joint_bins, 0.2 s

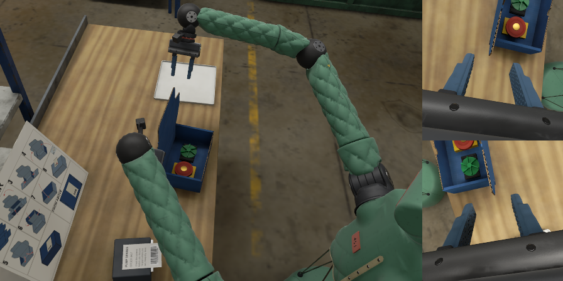R joints -41 119 53 73 138 -94 -69, 786 -581 1118, 8 51 -86, 99 -16 -1, 50. L joints 109 12 -84 68 124 -82 -40, 851 -174 1119, -8 -51 -86, -99 16 0, 50. Torso joints 425. Base. Camera 739 487 2019, -6 -64 -76, -100 -2 10

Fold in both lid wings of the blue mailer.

128 128 128 128 128 128 128 115 128 128 128 128 128 128 128 115 113 128 128 128
